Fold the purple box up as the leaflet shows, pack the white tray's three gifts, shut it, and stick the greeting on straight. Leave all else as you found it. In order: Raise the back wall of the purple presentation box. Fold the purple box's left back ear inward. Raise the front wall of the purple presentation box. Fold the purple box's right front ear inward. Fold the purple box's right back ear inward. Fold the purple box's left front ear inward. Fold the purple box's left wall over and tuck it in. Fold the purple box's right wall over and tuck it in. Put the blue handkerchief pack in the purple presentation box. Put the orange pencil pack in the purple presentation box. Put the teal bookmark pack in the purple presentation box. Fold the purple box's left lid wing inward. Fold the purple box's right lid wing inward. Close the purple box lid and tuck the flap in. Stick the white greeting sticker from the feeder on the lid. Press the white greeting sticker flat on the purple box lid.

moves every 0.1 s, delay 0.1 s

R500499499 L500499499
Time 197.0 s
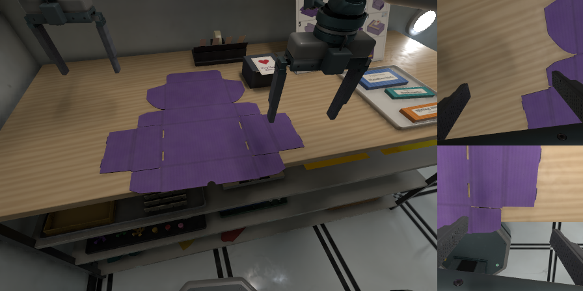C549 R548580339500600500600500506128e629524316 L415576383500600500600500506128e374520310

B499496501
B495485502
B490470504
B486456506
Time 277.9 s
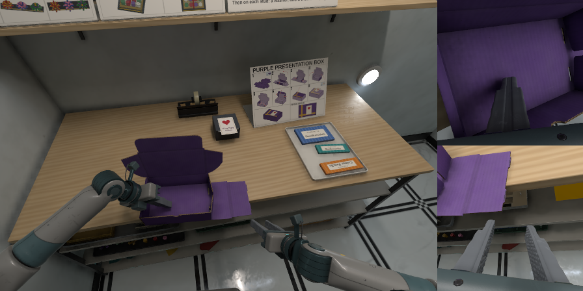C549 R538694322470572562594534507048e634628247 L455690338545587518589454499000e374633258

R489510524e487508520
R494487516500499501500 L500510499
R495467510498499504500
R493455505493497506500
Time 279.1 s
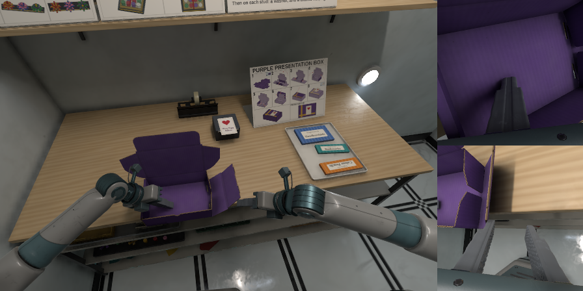C549 R524675332452582532587549507048e634618279 L456692340546587519589454499000e375634258

R452477500479488501500
R449482500481488500500
R455487500485490500500
R469492500490494500500
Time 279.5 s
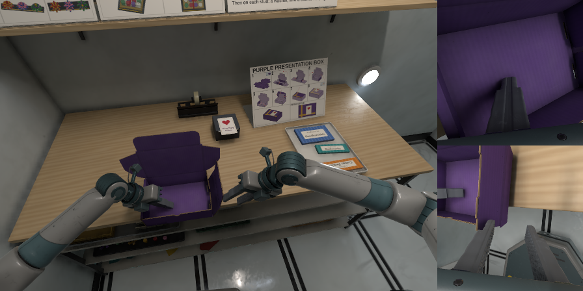C549 R510668333448585507585552506048e624616297 L456692340546587519589454499000e375634258

hold
R494497499498499500500
hold
hold
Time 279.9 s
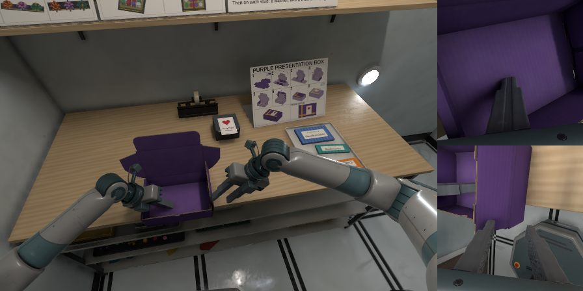C549 R503666333448585496585552507048e616616303 L456692339546587519588453499000e376634258

hold
R499500500
R499500501
R497500509500496500500
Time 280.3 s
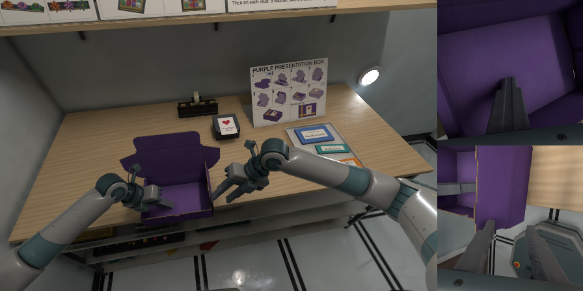C549 R503666333448585496585552507048e616616304 L456692339546587519589453498000e376634258

R494501518500493500500
R484505518500492500500
R474510511
R469516502500498499500
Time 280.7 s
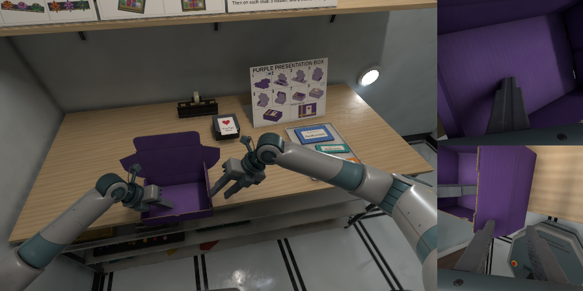C549 R500666337448585493584553512048e613615307 L456692339546587519589454498000e376634258

R471522498501499497500
R478527497502500492500
R486530498502500486500
R493527499503500480500
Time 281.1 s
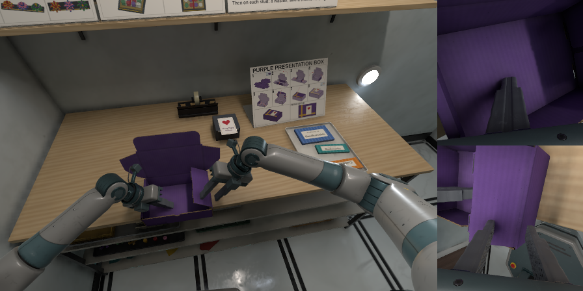C549 R492673337451587493586549514049e604619310 L456692340546587519588453498000e376634258

R497523499504500476500
R499518499505500474500e451493527
R499516500505500473500
R500516500505500473500
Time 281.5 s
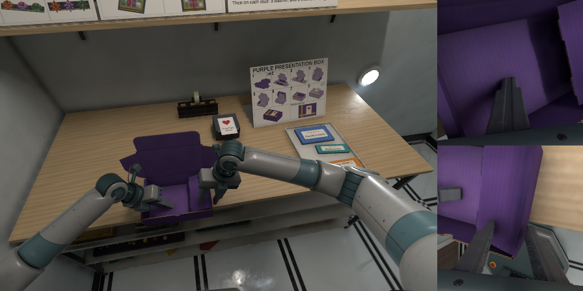C549 R490680336473596496595527515048e592619316 L456692339546587519588453498000e376634258

R501518500504500475500
R505521501503501481500
R508523501
R509519502
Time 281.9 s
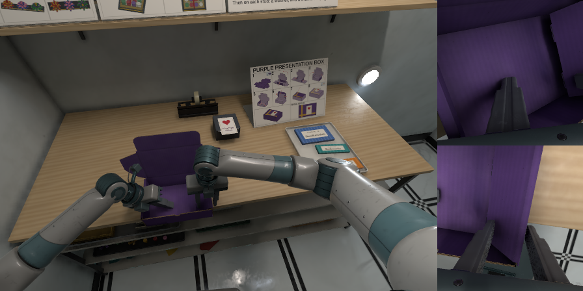C549 R491685337497600499599503515048e577617322 L456692339546587519588453498000e376634258

hold
hold
hold
hold
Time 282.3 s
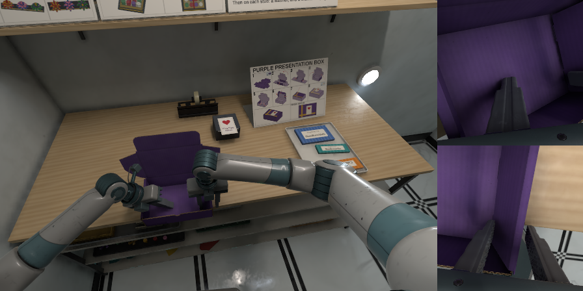C549 R492689337500600500599500515048e576619321 L456692339546587519588453498000e376634258

R504501500500500499460
R506501500500500499460
R507501501500500501460
R509501501500500503474 L500510498
R507502501500500504500
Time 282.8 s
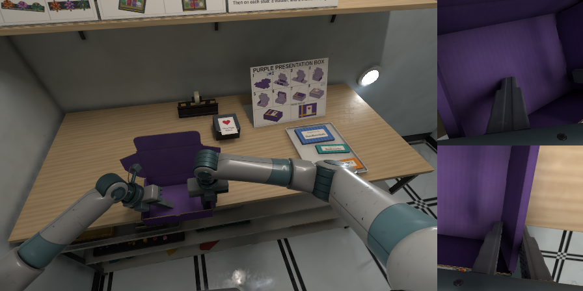C549 R493689337499600500599501515022e577619321 L456692339546586519588453498000e376634258

R505502501500500504500
R503503500500500503500
hold
R504503500500500501500
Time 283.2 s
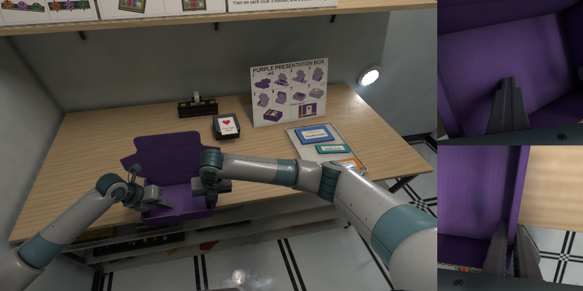C549 R494688337497600500599503515010e580619320 L456692339546586519588453498000e376634258

R504503500500500500500
R504503500500500498500
R504503500500500497500
hold
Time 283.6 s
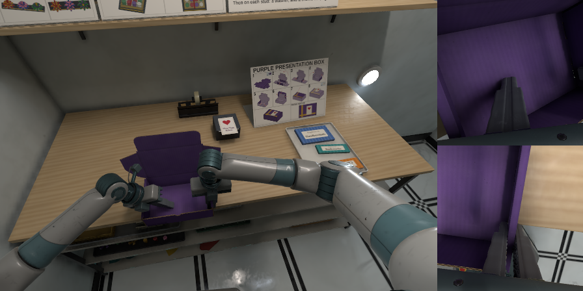C549 R495688337499600500599501515009e579619321 L457692339546586519588453498000e376634258

hold
R504503500500500499500
hold
hold
R504503500500500499507 L490491494
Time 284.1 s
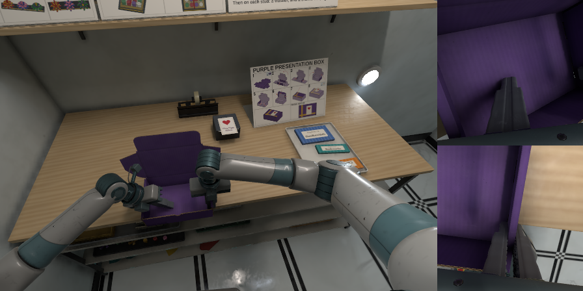C549 R495688337500600500599500515008e578619321 L456692339546587519588453498000e376634258

R504502500 L480471490
L470452487500501502500
R503501501 L466439488501504503500
R502501512 L461440496504514506500
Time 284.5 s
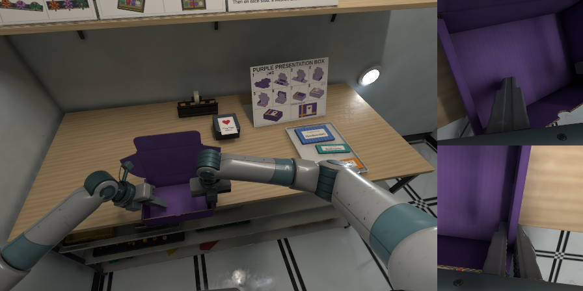C549 R495688337500600500599500515009e579618320 L449681336545587519589454498000e368627255

R503501525 L458445506507524510500
R503501538e494487510 L456455517509533513500
R503501543e492486512 L458465524511538515500
R503501544e491486512 L459472528511540516500
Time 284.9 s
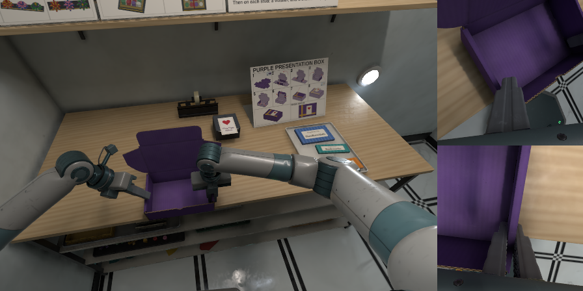C549 R496689346501600500599499515009e577616323 L436667340539591515589467468000e359615262

R503501544 L460475529512541516500
R503501544501499500507 L460476529512541516500
R503500544 L460476529512541517500
R503500545 L460477529512541517500
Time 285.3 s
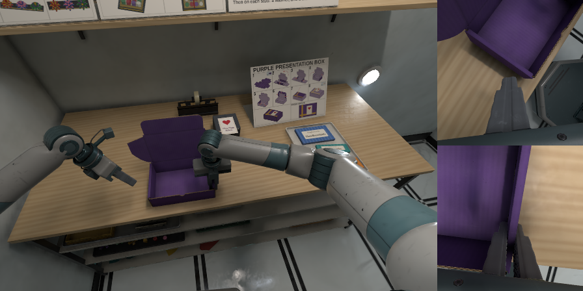C549 R497689358501600499599499516009e575613325 L425660348531594512573484434000e357607269

R503500544 L461477530513541517500
R503500544 L461477530513541517500
R503500544 L462478528512539516500
R503500544 L472483520509529512500
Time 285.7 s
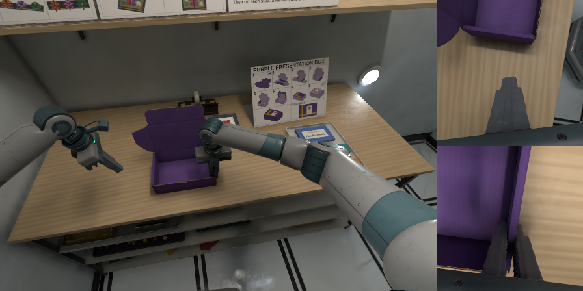C549 R497689373501600499599499516009e569608329 L412653358518597514534507406000e355598277

R503500542501499500500 L484490511
R503502531 L494495504
R502505518
R501507507
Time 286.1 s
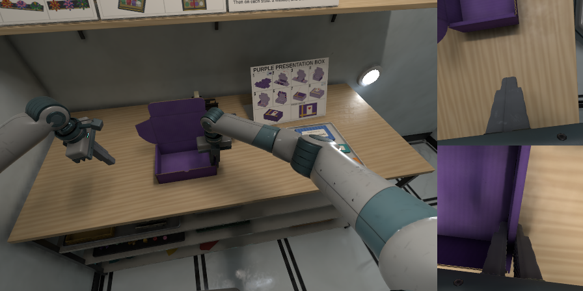C549 R498689383501600499599500517009e564606331 L407650361515598516520513403000e355595278

R501509502
R502510500
R502511499
R502510499
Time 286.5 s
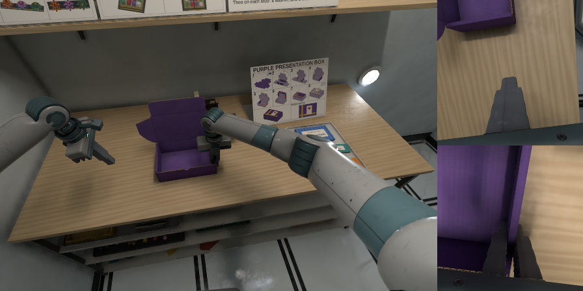C549 R498690385500600500599500517009e562606331 L407650361515598516519513403000e354595278

hold
hold
hold
R502504498500501500516
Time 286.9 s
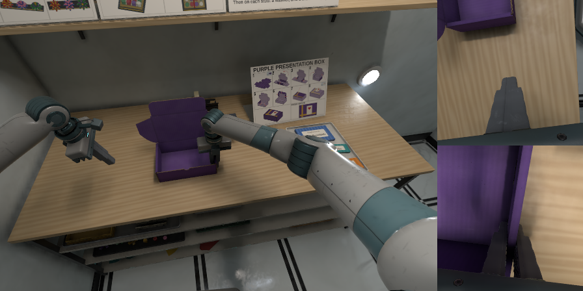C549 R498691385500600500599500517009e562606331 L407650361515598516519513403000e355595278

Re497498501
hold
hold
R500494499
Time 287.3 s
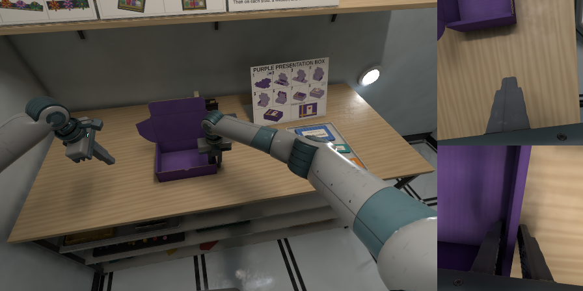C549 R498693384501600500599499516025e562606330 L407650361515598516519513403000e354595277

R499476504
R499456512
R497442522
R495441529
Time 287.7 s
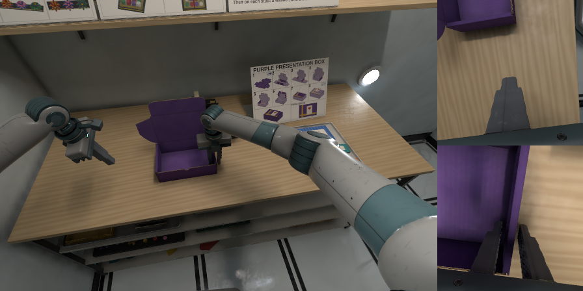C549 R498686386500600500599499516025e562604332 L407650361515598516519513403000e354595277

R495456524
R497474514
hold
hold
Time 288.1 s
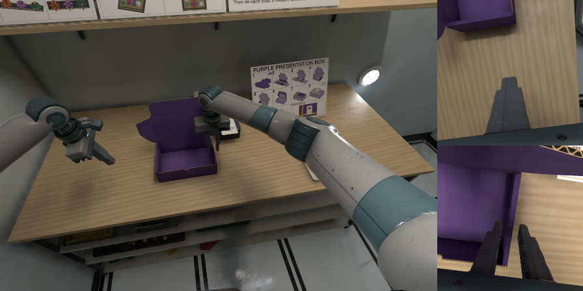C549 R497673393501600500599499516025e559595336 L407650361515598516519513403000e355595277

hold
hold
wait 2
R500503499500500500474
R500507499
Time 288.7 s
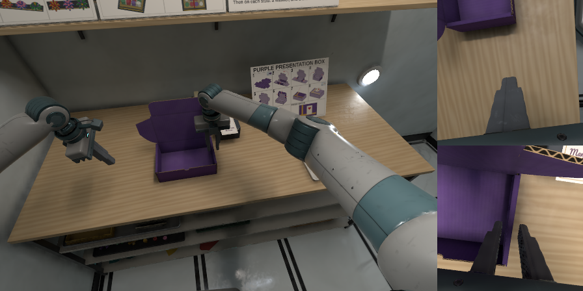C549 R496672394501600500599499516025e559595336 L407650361515598516519513403000e354595277

R500511499
R501512499
R501513499
R502514499
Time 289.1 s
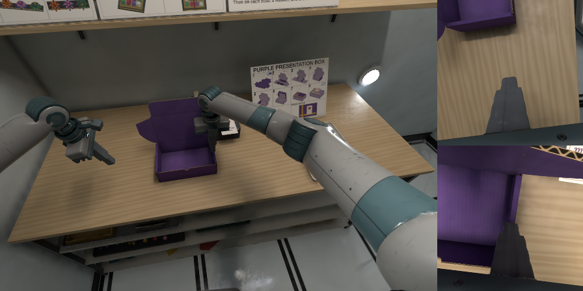C549 R496675394501600500599499516000e557596336 L407650361515598516519513403000e354595278

R502515499
hold
hold
hold
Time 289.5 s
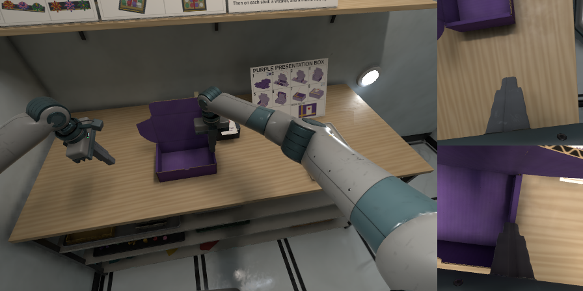C549 R496675395500600500599500516000e556596337 L407650362515598517519514403000e355596279

hold
hold
R505496498501497500500
R508479497501493500500e518491504
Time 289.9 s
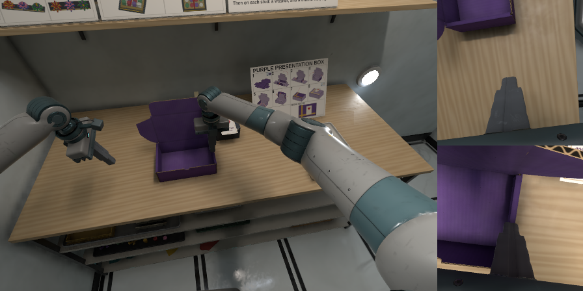C549 R496675395501600500599499516000e556596337 L407650362515598516519513403000e355596279

R516470494503483501500e533487507
R523464491504473502500
R529469487505465502500
R532476486505462502500
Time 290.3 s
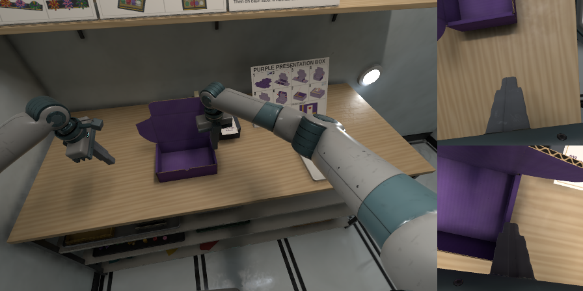C549 R500669392500600502595499530000e566593336 L408650361515598516519513403000e355595277

R533480487505460502500
R533483488505460502500
R533483488505460501500
R533483487506460501500
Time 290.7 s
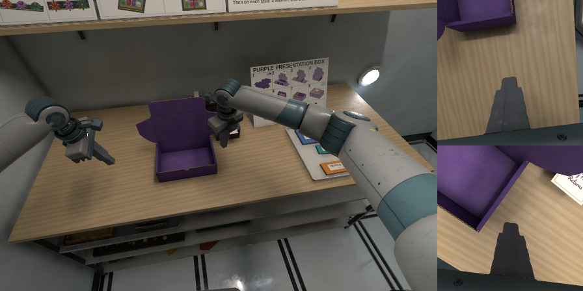C549 R509662389496600508575498566000e582591335 L407650361515598516519513403000e354595277

R533483487506460502500
R534483487506460502500e547485489
R534483488505460502500
R533482488505460502500
